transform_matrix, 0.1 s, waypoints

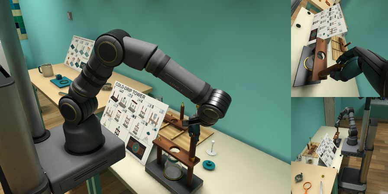R 327 -296 260, 0 0 -100, 61 79 0, 30, tips 13 18 105, 17 60 105, 4 60 105. Base. Camera -191 -627 708, 60 67 -44, 74 -67 -1
matrix: -0.792 0.610 0.001 0.327 0.610 0.792 -0.001 -0.296 -0.001 0.000 -1.000 0.260; gripper: 0.030; thumb: 0.013 0.018 0.105; index: 0.017 0.060 0.105; middle: 0.004 0.060 0.105
base: 0.000 0.000 0.000

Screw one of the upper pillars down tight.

matrix: -1.000 0.011 0.002 0.328 0.011 1.000 0.000 -0.296 -0.002 0.000 -1.000 0.260; index: 0.018 0.060 0.105
